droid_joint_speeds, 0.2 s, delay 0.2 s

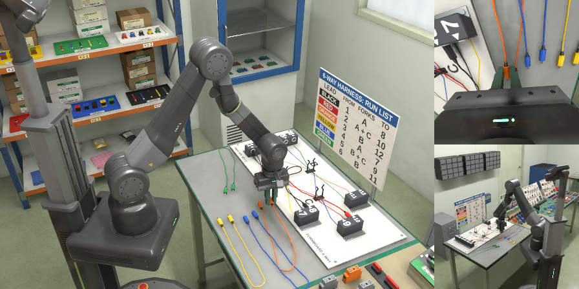R joints -35 49 95 0 36 -82, 481 212 62, 0 0 -100, -89 -45 0, 13. Torso joints 503. Base. Camera 559 -887 1054, -19 80 -56, 98 21 -4

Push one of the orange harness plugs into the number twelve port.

[0.31, -0.53, -0.04, 0.05, 0.56, 1.06, 1.00, 0.000, 0.000, 0.000, 0.00]
